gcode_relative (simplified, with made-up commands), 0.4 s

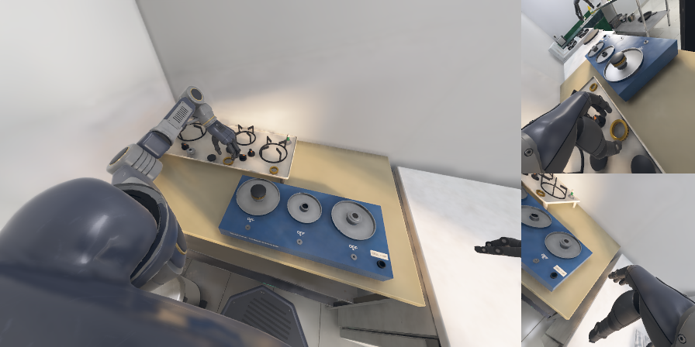R 368 -349 225, 0 0 -100, 94 34 0, 96, tips 15 -12 123, 21 106 124, 4 106 125, -13 107 122, -28 104 102. L 497 408 107, 0 -3 -100, -4 100 -3, 55, tips 15 -12 125, 24 -82 126, 7 -81 125, -10 -41 66, -21 -39 59. Base. Head 28 50. Camera 101 37 611, 57 30 -77, 47 -88 0

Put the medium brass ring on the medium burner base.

T2 G91 G1 X0.8 Y-1.0 Z-24.5 A0.0 B0.0 C0.0 S47.2
T2 M100 (thumb) -0.4 -4.2 0.0
T2 M100 (index) 0.1 4.2 0.0
T2 M100 (middle) 0.0 4.7 0.0
